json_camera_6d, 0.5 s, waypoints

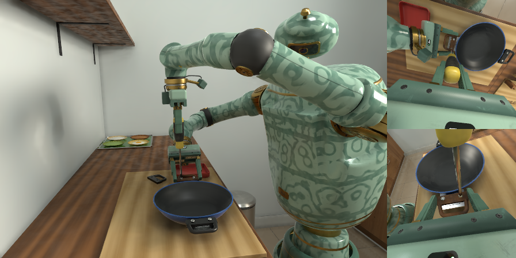R -20 158 832, 14 71 -69, -99 5 -15, 71. L -48 -3 791, 3 98 21, 16 21 -97, 29. Base. Camera 384, -1 -98 -19
{"right": {"position": [-0.020, 0.158, 0.832], "rotation": [0.073, -0.698, -0.713, -0.987, 0.050, -0.150], "gripper": 0.071}, "left": {"position": [-0.048, -0.003, 0.791], "rotation": [0.987, -0.059, 0.147, 0.156, 0.208, -0.966], "gripper": 0.029}, "base": [0.000, 0.000, 0.000]}

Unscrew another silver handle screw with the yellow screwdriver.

{"right": {"position": [-0.020, 0.158, 0.832], "rotation": [0.074, -0.698, -0.713, -0.988, 0.048, -0.149], "gripper": 0.061}, "left": {"position": [-0.045, -0.001, 0.787], "rotation": [0.440, -0.199, 0.876, 0.897, 0.068, -0.436], "gripper": 0.000}, "base": [0.000, 0.000, 0.000]}
